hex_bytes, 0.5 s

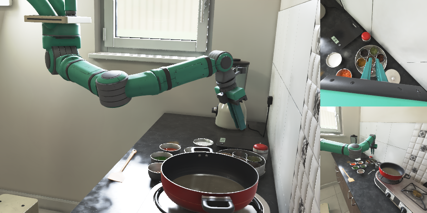R 321 389 1263, 39 91 17, 41 -1 -91, 14. Camera 579, 1 25 97, 100 -3 0

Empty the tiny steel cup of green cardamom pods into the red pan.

8FF916CC586573F790E47
